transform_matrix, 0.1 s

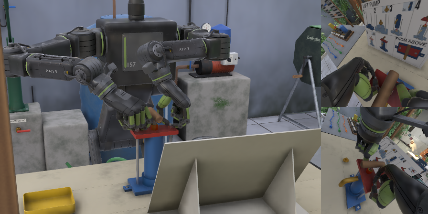R 530 -166 180, 2 20 -98, 69 71 16, 2, tips 17 34 106, 20 58 109, 6 44 63, -10 42 57, -22 41 52. L 533 -66 182, -1 -21 -98, -53 -83 18, 2, tips 18 -33 107, 18 -57 108, 7 -44 63, -10 -42 57, -22 -41 52. Base. Camera 1591 -520 612, -89 35 -30, 36 93 1
right matrix: -0.726 0.688 0.017 0.530 0.677 0.709 0.198 -0.166 0.124 0.155 -0.980 0.180; gripper: 0.002; thumb: 0.017 0.034 0.106; index: 0.020 0.058 0.109; middle: 0.006 0.044 0.063; ring: -0.010 0.042 0.057; little: -0.022 0.041 0.052
left matrix: 0.846 -0.533 -0.013 0.533 -0.524 -0.827 -0.206 -0.066 0.099 0.181 -0.979 0.182; gripper: 0.002; thumb: 0.018 -0.033 0.107; index: 0.018 -0.057 0.108; middle: 0.007 -0.044 0.063; ring: -0.010 -0.042 0.057; little: -0.022 -0.041 0.052
base: 0.000 0.000 0.000

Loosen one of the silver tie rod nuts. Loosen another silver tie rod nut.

right matrix: -0.733 0.680 0.014 0.529 0.669 0.717 0.194 -0.165 0.122 0.151 -0.981 0.177; gripper: 0.003; thumb: 0.017 0.032 0.106; index: 0.019 0.060 0.109; middle: 0.006 0.044 0.064; ring: -0.010 0.042 0.058; little: -0.021 0.041 0.052
left matrix: 0.856 -0.517 -0.013 0.532 -0.508 -0.836 -0.206 -0.066 0.095 0.183 -0.979 0.181; gripper: 0.004; thumb: 0.019 -0.031 0.107; index: 0.018 -0.059 0.108; middle: 0.007 -0.044 0.064; little: -0.021 -0.041 0.052
